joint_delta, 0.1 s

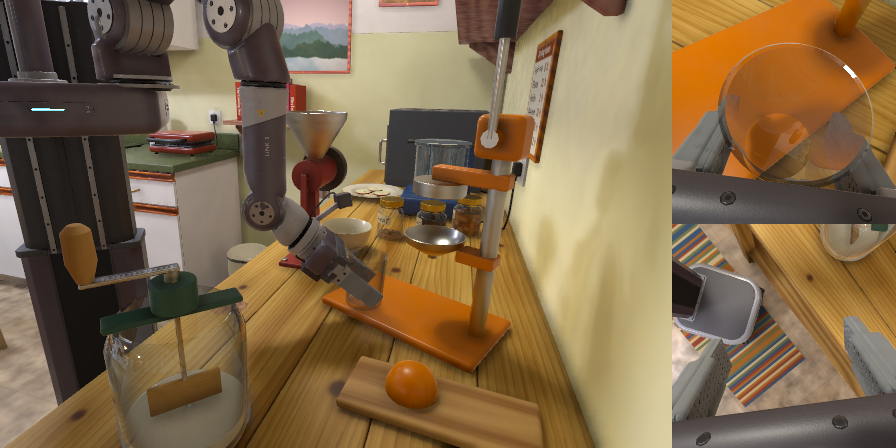R joints -8 26 0 128 46 37 30, 362 -43 338, -8 43 -90, 89 45 13, 94. L joints 43 52 70 61 -149 53 1, 302 540 69, 20 75 -63, 97 -26 0, 72. Torso joints 932. Camera 858 293 379, -90 30 -31, 31 95 2

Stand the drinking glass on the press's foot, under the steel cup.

R499500500500500500501500 L507514489486499490493493
